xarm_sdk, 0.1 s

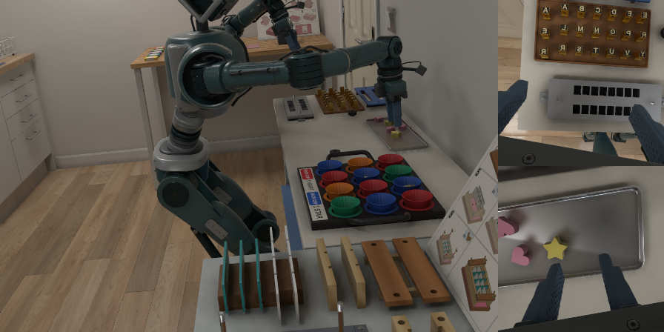R 561 -230 927, 9 1 -100, 10 -99 -1, 39. L 336 299 1068, 37 -6 -93, -16 -99 1, 110. Base. Camera 174 -1753 1403, -3 94 -35, 100 -1 -10
right.set_servo_cartesian([561.0, -230.4, 927.0, -179.6, -5.0, 5.7])
right.set_gripper_position(300)
left.set_servo_cartesian([336.0, 299.4, 1068.5, 179.7, -22.2, -9.0])
left.set_gripper_position(850)
base.move(0.0, 0.0, 0.0)

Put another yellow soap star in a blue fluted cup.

right.set_servo_cartesian([574.7, -203.0, 911.0, -179.4, -4.8, 7.1])
left.set_servo_cartesian([336.0, 299.3, 1068.5, 179.6, -22.2, -9.0])
base.move(0.0, -0.2, 0.0)
